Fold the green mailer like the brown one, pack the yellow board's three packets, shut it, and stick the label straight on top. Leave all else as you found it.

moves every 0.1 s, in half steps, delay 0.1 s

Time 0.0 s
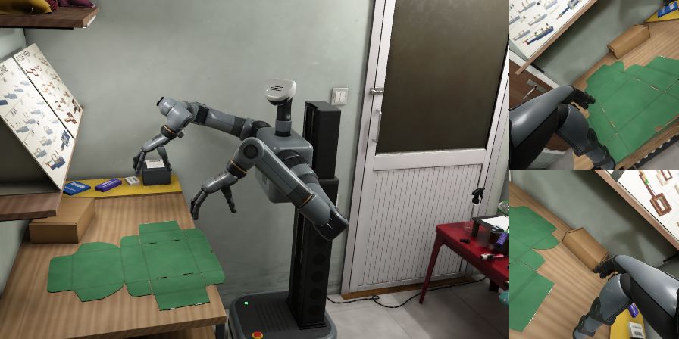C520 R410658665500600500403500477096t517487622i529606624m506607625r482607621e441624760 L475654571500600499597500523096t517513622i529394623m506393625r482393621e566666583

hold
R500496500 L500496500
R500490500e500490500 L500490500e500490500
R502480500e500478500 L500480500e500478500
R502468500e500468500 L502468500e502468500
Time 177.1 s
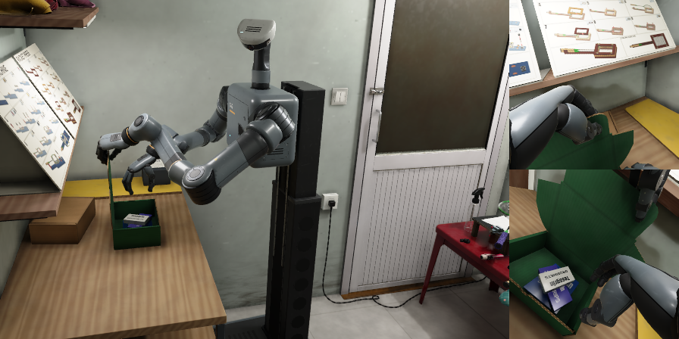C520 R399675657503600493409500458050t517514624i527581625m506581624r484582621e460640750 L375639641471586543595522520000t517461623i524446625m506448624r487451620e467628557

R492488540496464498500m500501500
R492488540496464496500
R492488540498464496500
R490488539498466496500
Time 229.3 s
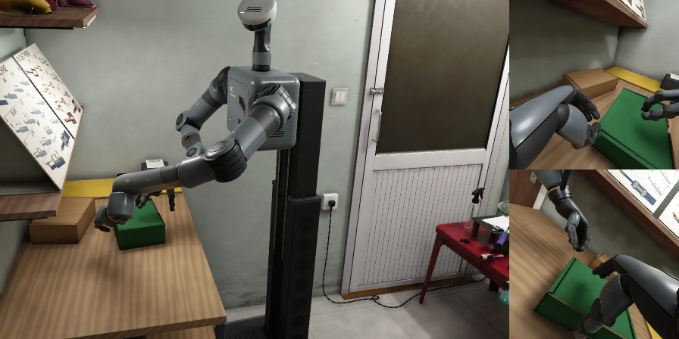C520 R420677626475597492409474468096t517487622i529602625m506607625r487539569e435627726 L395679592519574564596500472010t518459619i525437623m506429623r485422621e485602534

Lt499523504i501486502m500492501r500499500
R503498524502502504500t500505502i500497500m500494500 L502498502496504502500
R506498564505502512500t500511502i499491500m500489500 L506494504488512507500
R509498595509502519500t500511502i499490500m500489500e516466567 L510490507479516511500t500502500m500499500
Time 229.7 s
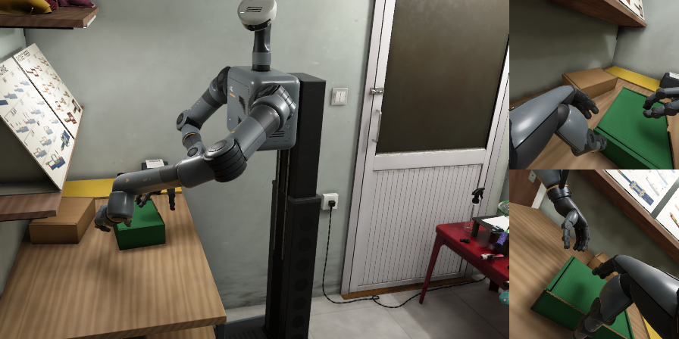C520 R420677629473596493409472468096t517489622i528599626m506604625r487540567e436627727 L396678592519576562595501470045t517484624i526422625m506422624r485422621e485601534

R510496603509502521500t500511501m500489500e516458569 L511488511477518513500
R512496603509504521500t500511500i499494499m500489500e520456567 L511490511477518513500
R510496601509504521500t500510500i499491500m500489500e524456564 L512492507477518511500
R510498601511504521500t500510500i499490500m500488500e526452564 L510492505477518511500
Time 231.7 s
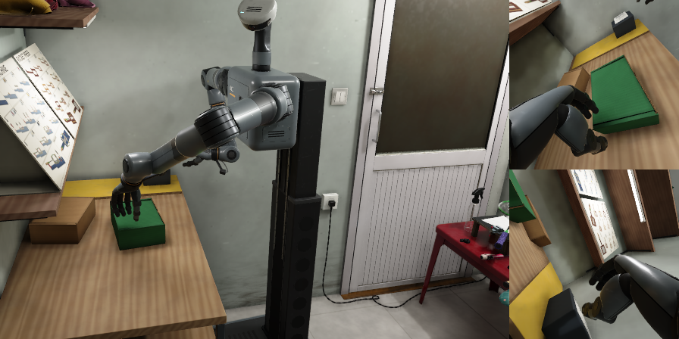C520 R426673739418553523443429459035t517521624i526572624m506573625r487540567e456586766 L404672596504600495567493426046t517485624i526422625m506421624r485422621e479579532

R472510572
R470510568
R468510568
R470512568
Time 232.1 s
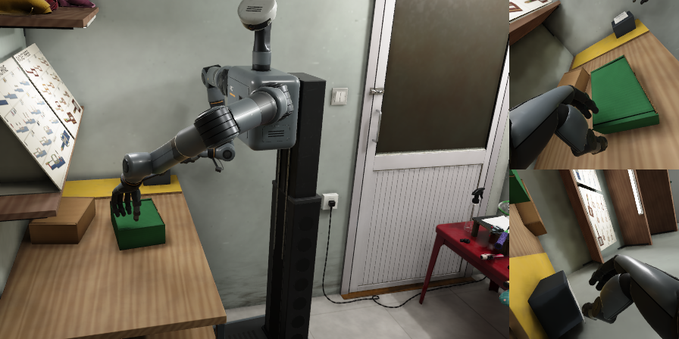C520 R420675754417551523444428459035t517521624i526572624m506573625r487540567e457584767 L404672596504600495567493426046t517485624i526422625m506421624r485422621e479579532

R470510570
R477508555
R489504525
hold
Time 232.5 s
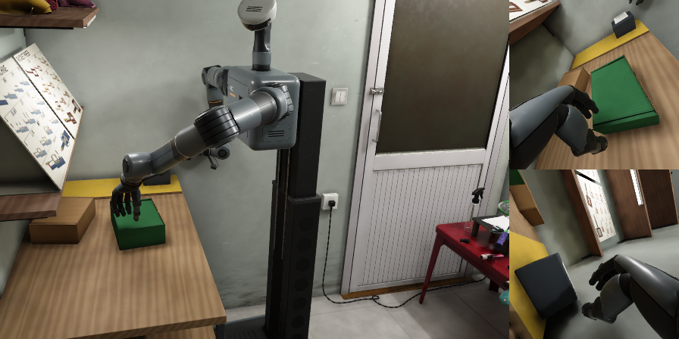C520 R414677767417551523444428459035t517521624i526572624m506573625r487540567e457584767 L404672596504600495567493426046t517485624i526422625m506421624r485422621e479579532

hold
hold
hold
R491510510502500502500 L500500500
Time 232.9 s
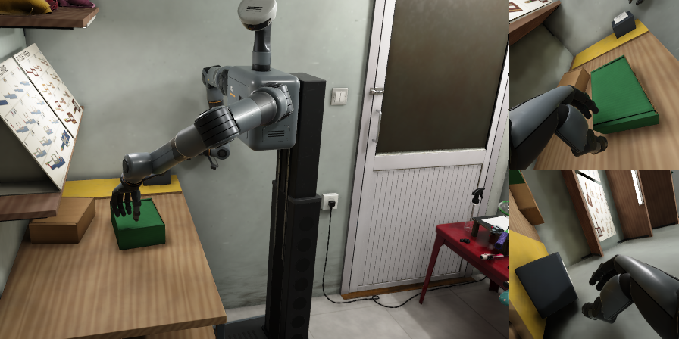C520 R414677767418551524444428459035t517521624i526572624m506573625r487540567e457584767 L404672596504600495567493426046t517485624i526422625m506421624r485422621e479579532

R483520519
R479522521502500502500
R477520519
R471518522502500500500
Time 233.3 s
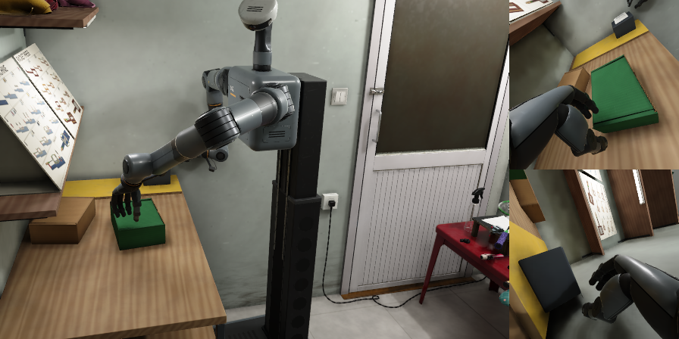C520 R412680769417550525444428458035t517521624i526572624m506573625r487540567e457588766 L404672595504600495567494426046t517485624i526422625m506421624r485422621e479579532

R463518524
R455514523 L491500516
R489516517498500498500 L487502519 B500500500
hold
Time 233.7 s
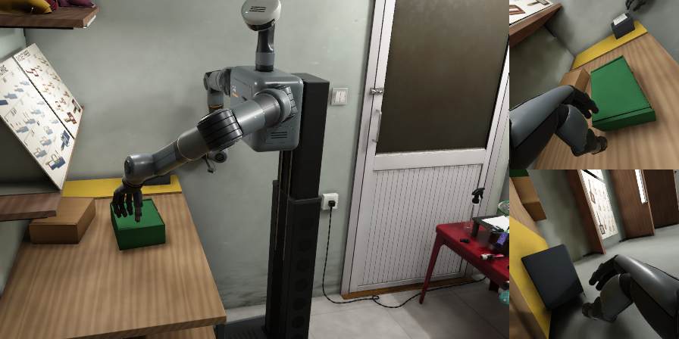C520 R411682769417550525444429458035t517521624i526572624m506573625r487540567e457590766 L405672594504600496567494426046t517485624i526422625m506421624r485422621e479579532

hold
hold
hold
R495510510498500500500
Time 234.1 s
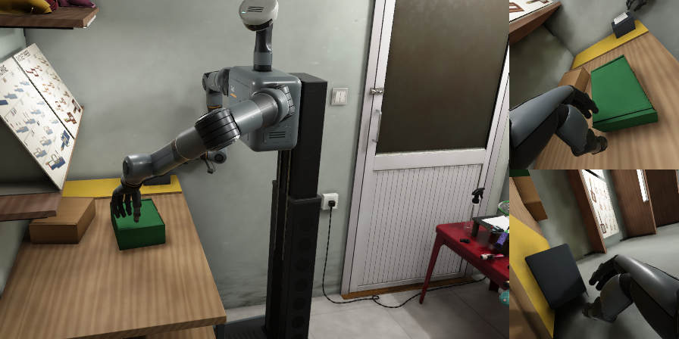C520 R411683769418551525443429459035t517521624i526572624m506573625r487540567e457591766 L404672595504600496567494426046t517485624i526422625m506421624r485422621e479579532

R498510504
R500510498
R502502492
R504498492
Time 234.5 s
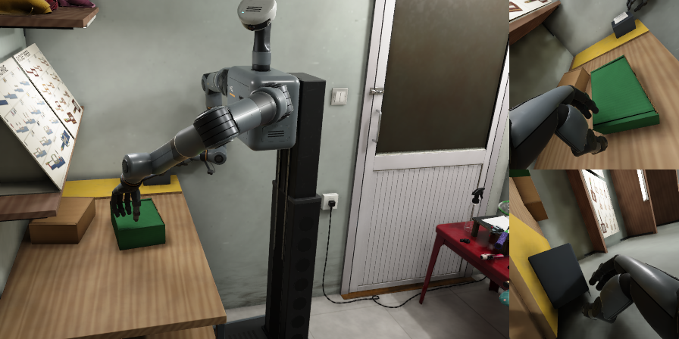C520 R411685769418552525443429459035t517521624i526572624m506573625r487540567e457591766 L404672596504600495567493426046t517485624i526422625m506421624r485422621e479579532

R502498494
hold
hold
R496500500502506506500 L500500498
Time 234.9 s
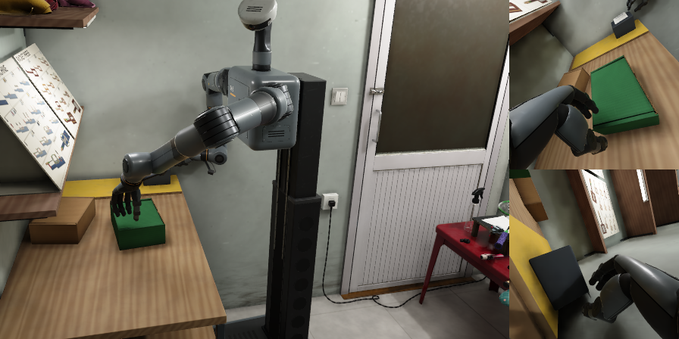C520 R411684768418552525443429459035t517521624i526572624m506573625r487540567e458590766 L404672596504600495567493426046t517485624i526422625m506421624r485422621e479579532

R494500502505510514500
R494500502505512516500
R494500502505510514500
R490500503505510512500
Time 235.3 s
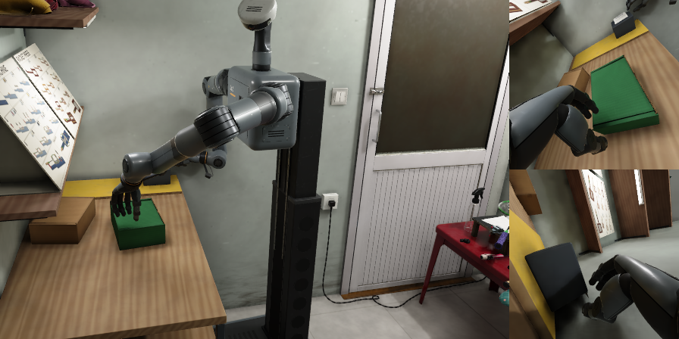C520 R410684768416543532447425461035t517521624i526572624m506573625r487540567e458594766 L404672596504600495567493426046t517485624i526422625m506421624r485422621e479579532

R488502505503510510500
R488502507503508510500
R487502509503506510500
R487500509503506510500e512516499
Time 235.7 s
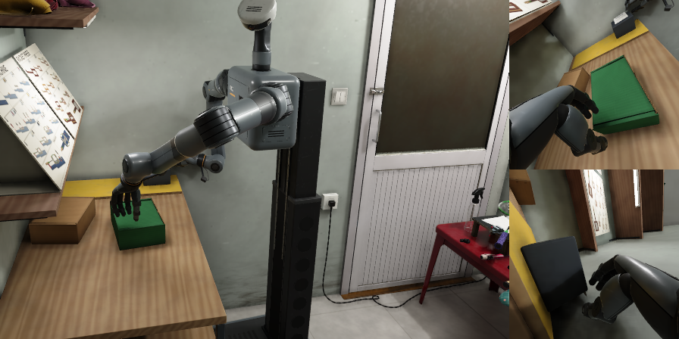C520 R407684770415535538451422462035t517521624i526572624m506573625r487540567e459599765 L404672596504600495567493426046t517485624i526422625m506421624r485422621e479579532

R487500509503508510500
R487502509504508508500
R488502507502506508500 L500500500
R492500504
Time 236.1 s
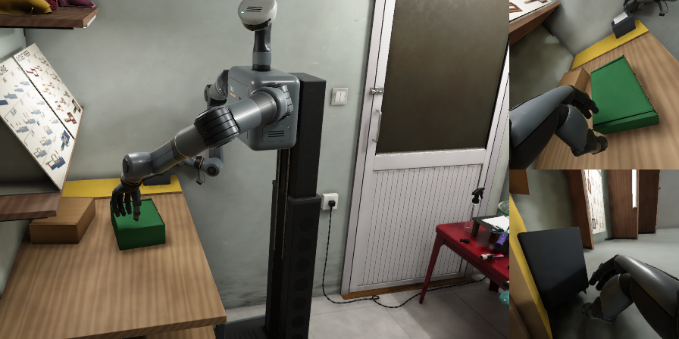C520 R404684772414528543454419463035t517521624i526572624m506573625r487540567e460603764 L404672596504600495567493426046t517485624i526422625m506421624r485422621e479579532

Re506504500
hold
hold
R488500497
